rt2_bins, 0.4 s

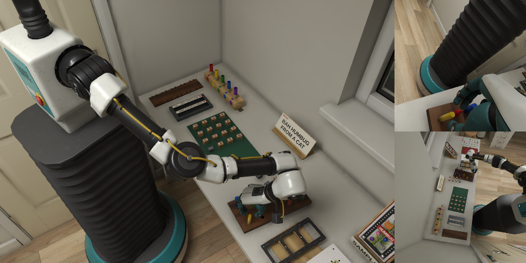R 193 -603 857, 0 0 -100, -39 92 0, 26, tips 15 26 125, 23 68 125, 6 67 125, -10 41 66, -22 39 59. Base. Camera -269 -886 1850, 45 50 -74, 69 -72 -7

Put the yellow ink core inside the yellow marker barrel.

0 128 127 112 128 128 128 230 128 132 128 128 124 128 128 124 128 128 128 128 128 128 128 128 128 128
